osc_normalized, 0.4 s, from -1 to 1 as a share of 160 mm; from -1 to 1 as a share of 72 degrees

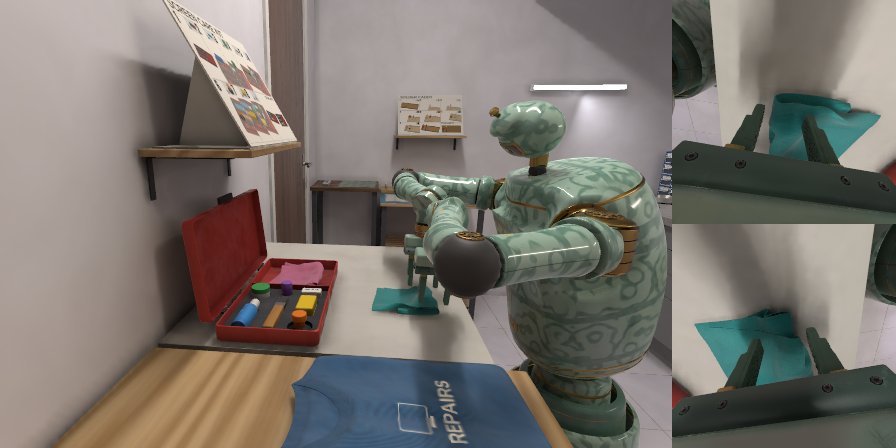R 401 -10 39, 5 13 -99, -100 0 -5, 55. L 386 86 38, 5 -15 -99, 100 1 5, 48. Base. Camera 534 934 427, 10 -96 -24, -99 -10 1

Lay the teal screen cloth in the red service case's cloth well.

[0.014, 0.007, -0.147, -0.002, 0.003, 0.007, 0.00, 0.002, 0.001, -0.148, 0.000, 0.000, 0.000, 0.13, 0.000, 0.000, 0.000]
